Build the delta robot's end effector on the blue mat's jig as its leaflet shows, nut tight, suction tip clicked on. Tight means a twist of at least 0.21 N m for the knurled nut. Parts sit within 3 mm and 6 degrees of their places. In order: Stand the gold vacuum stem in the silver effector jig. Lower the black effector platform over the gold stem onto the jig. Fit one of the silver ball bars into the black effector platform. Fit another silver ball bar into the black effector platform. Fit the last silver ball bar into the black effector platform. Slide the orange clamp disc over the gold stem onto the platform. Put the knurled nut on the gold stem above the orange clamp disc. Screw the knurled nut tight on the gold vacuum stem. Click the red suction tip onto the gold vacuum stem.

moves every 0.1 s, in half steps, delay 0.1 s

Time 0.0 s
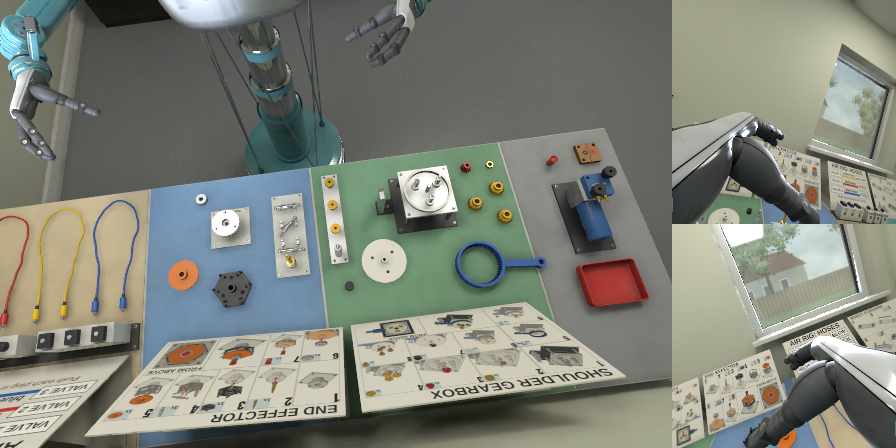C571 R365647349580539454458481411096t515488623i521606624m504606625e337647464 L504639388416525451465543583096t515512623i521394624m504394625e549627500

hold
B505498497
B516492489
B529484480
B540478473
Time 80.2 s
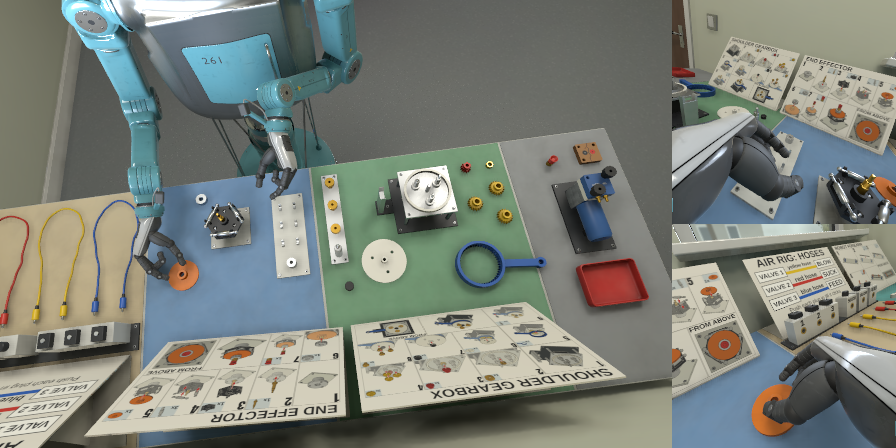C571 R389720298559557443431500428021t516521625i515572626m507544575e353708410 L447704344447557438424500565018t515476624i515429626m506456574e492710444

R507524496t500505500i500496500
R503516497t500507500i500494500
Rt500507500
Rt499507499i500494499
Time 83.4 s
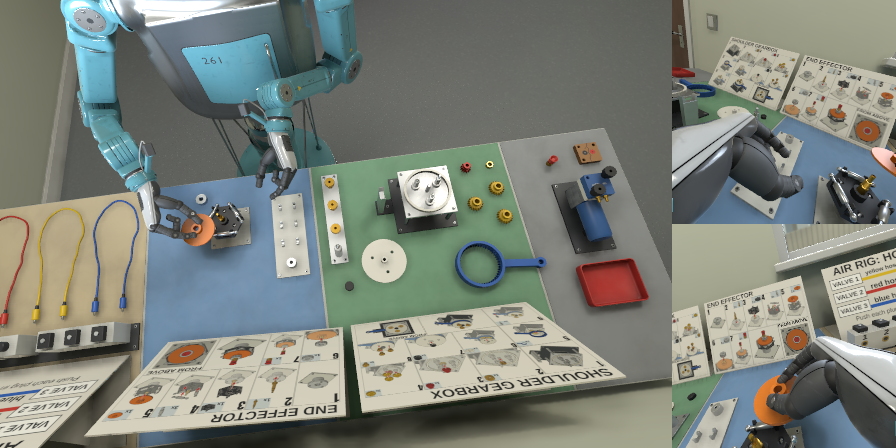C571 R410696318581556483480500402008t516531624i515564625m507545563e332699401 L447704344447557438424500565018t515476624i515429626m506456574e492710444

R538490539499466498500
R530496533500472500500
R518508520500484500500
R508520508t501509497i502491497
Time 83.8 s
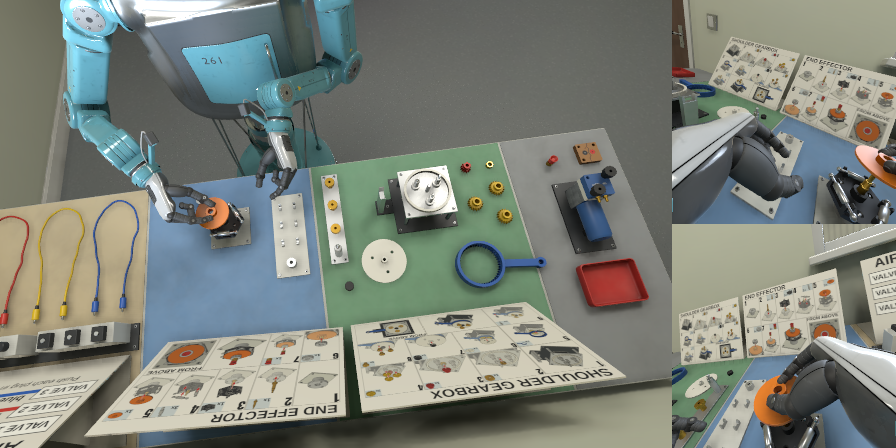C571 R417694327583556501501500400008t516531624i515563625m507545563e327695397 L447704344447557438424500565018t515476624i515429626m506456574e492710444

R502518501502498499500t501506499i501494499
hold
Rm499500501
hold
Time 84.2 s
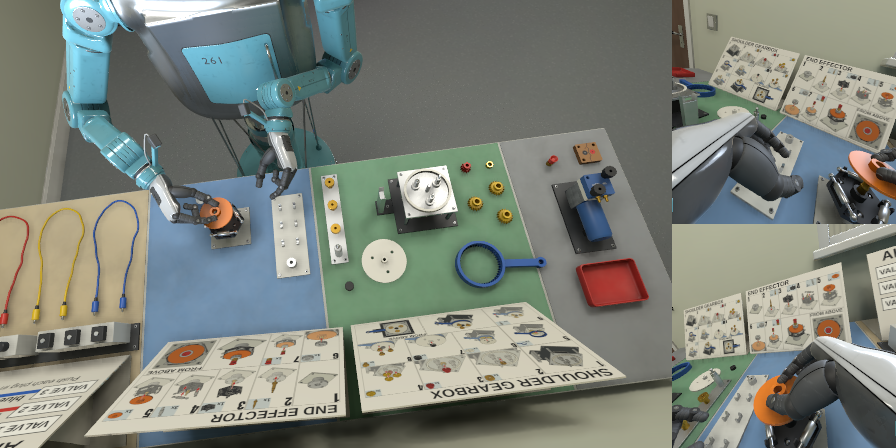C571 R418697327583555502503500400009t516531625i515564626m507545563e326695398 L447704344447557438424500565018t515476624i515429626m506456574e492710444

R500500500
R498504501498500499500
R497512503495500497500
R496526501495500497500
R498540501
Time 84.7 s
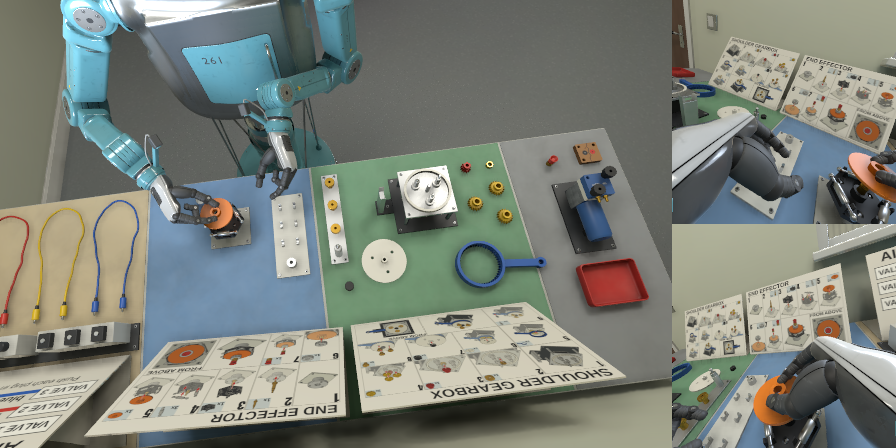C571 R417699328584554501503498400009t516531625i515564626m506545564e326695399 L447704344447557438424500565018t515476624i515429626m506456574e492710444

R500542500
R502534499
R502526499
R500520500
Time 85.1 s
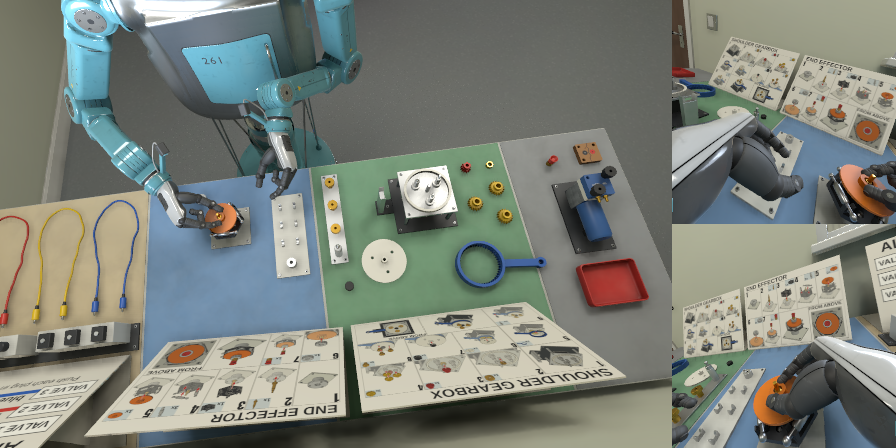C571 R417707327584554501503498400009t516531625i515564626m506545564e326696402 L447704344447557438424500565018t515476624i515429626m506456574e492710444

R498514501
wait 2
R500500500500500500500t500504499i501494499
Rt500501500i500498500
Rt500499500i500501500
R500498500t500499500i500501500
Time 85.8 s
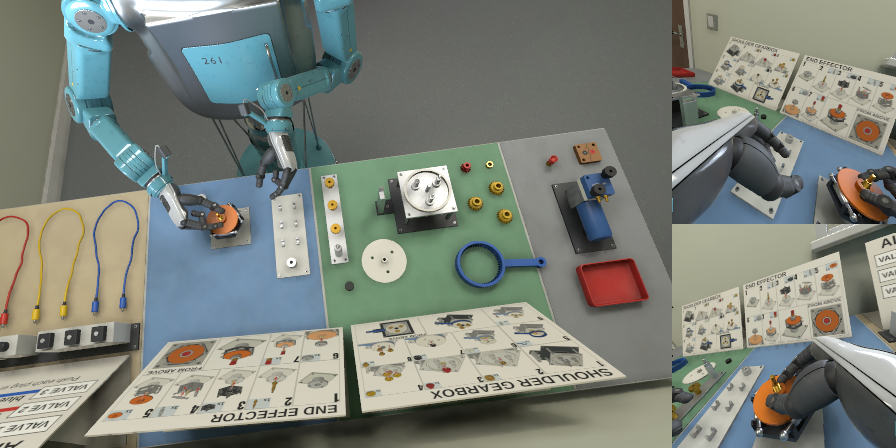C571 R417709327584554501503497400010t517530625i515565626m506545564e326696403 L447704344447557438424500565018t515476624i515429626m506456574e492710444

R490486501t500498500i500502500
R479470500t500497500i500502500
R475450499t500494500i500505500m500499502
R475440501t499494500m500498504
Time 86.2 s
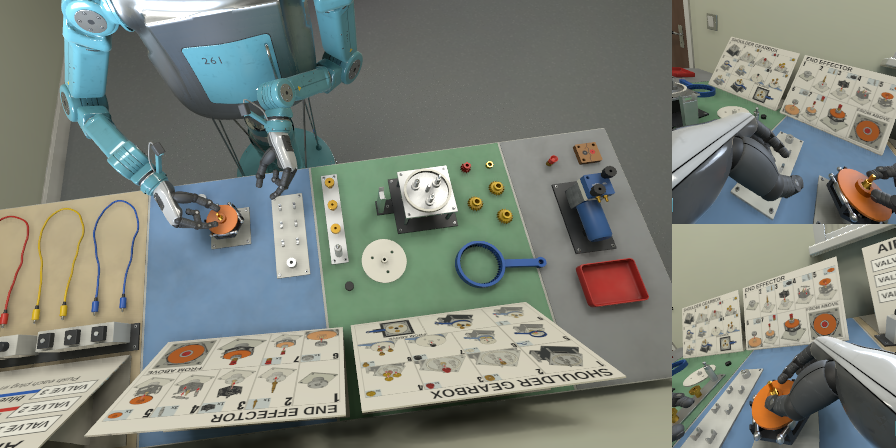C571 R414705328584554501503498400013t517528625i515567626m506545564e324695403 L447704344447557438424500565018t515476624i515429626m506456574e492710444

R482444501i500504499m500500503
R490460501m500500506
R498478499m500500506
Rm500500506
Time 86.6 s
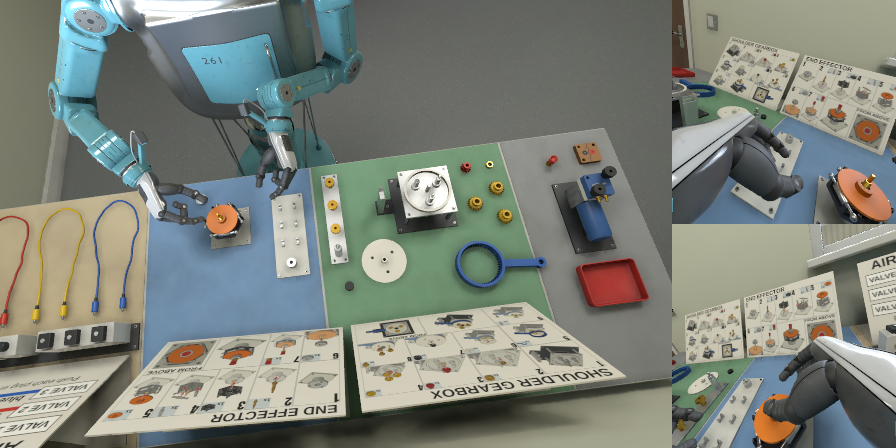C571 R411694328584554501503497400020t516523625i516572625m506544569e319691401 L447704344447557438424500565018t515476624i515429626m506456574e492710444

R500500500m500500503
Rm500500502
hold
R500500500t499499500i500501501m500500502
Rt499492501i501509502m500500509
Rt499480501i502521502m499514535
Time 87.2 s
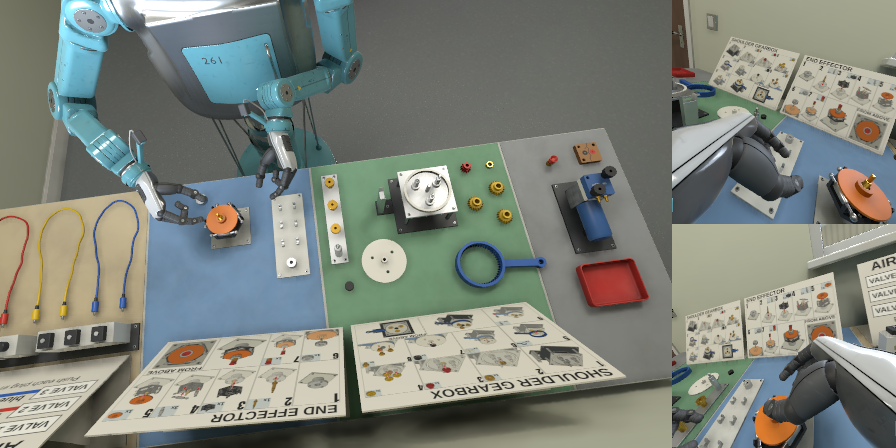C571 R411694328584554501503497400021t516522625i516573626m506543575e319691400 L447704344447557438424500565018t515476624i515429626m506456574e492710444

Rt500471499i506527499m498544548
Rt500473498i504521498m499559540
Ri506514497m501545518
Rt500492498m502525502
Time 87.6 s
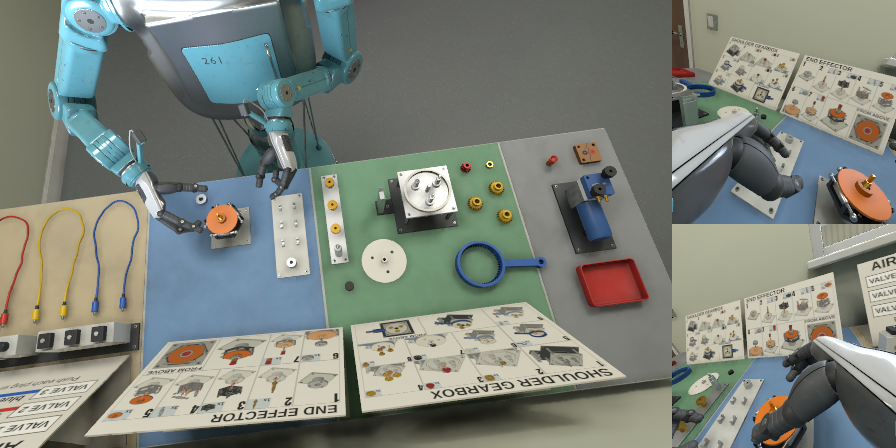C571 R411694328584554501503497400087t515492624i520601626m504589626e319691400 L447704344447557438424500565018t515476624i515429626m506456574e492710444

Rm502511499
hold
R500502500498496501500t500504501i500495501m500493500
R499502502494492502500t500510501i500489501m500488500
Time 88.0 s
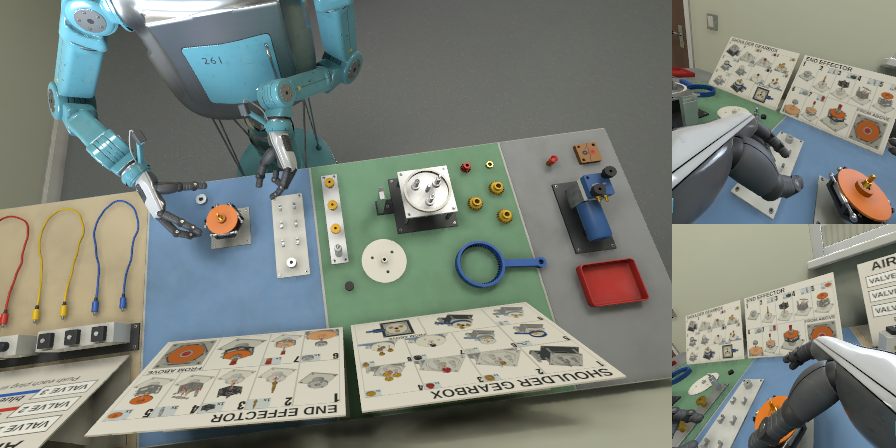C571 R411694328584554501503497400096t515488623i524606624m507605625e319691400 L447704344447557438424500565018t515476624i515429626m506456574e492710444

R497504503490484503500t500513501i500488501m500488500
R497506505489476505500t500513500i500489500m500489500
R497506505485472506500t500511500i500489500m500488500
R495506505483468507500t500512500i500489500m500488500
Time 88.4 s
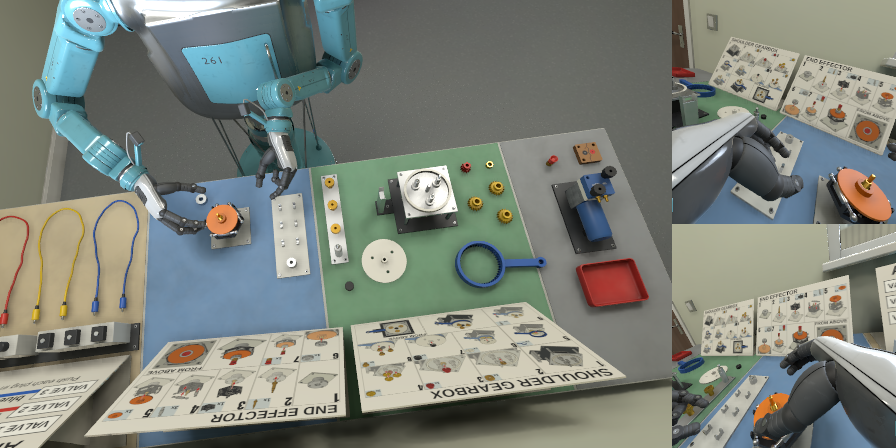C571 R411695329582557508516491402072t515503624i523591626m506590625e315686398 L447704344447557438424500565018t515476624i515429626m506456574e492710444

R493508506481466507500t500513500i500489500m500488500
R493508506481466507500t500511500i500490500m500495500
R495508505481466507500t500503500i500496500m500495500
R495506505481466507500t500502500i500496500
